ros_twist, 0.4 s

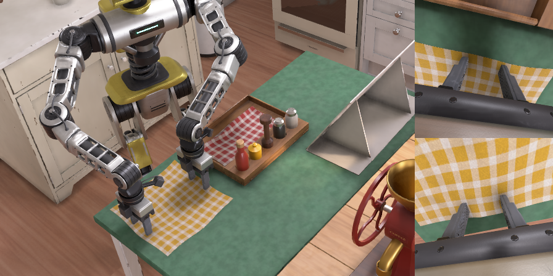R 560 -275 13, 0 0 -100, 96 29 0, 54. L 493 -53 13, 0 0 -100, 96 29 0, 53. Base. Camera 1703 -464 1320, -70 27 -67, 45 88 -12

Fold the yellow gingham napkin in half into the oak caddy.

right_twist: {linear: {x: -0.001, y: 0.005, z: 0.000}, angular: {x: 0.01, y: 0.00, z: 0.00}}
right_gripper: {position: 0.034}
left_twist: {linear: {x: 0.002, y: -0.006, z: 0.000}, angular: {x: 0.00, y: 0.00, z: 0.00}}
left_gripper: {position: 0.030}
cmd_vel: {linear: {x: 0.000, y: 0.000}, angular: {z: 0.000}}
